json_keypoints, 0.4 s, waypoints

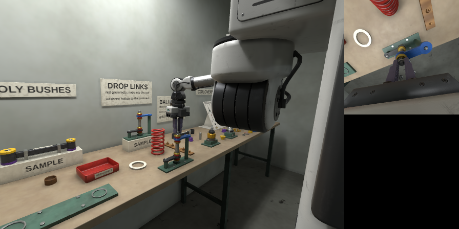R 633 -271 918, 1 0 -100, -25 -97 0, 16. Base. Camera 137 324 1119, 66 -73 -15, -74 -67 2
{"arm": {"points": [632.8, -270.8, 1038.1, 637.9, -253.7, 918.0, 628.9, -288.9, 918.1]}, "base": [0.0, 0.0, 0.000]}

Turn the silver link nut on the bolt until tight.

{"arm": {"points": [632.0, -270.7, 1036.0, 640.4, -266.2, 916.0, 622.4, -275.3, 916.0]}, "base": [-0.1, 0.0, 0.000]}
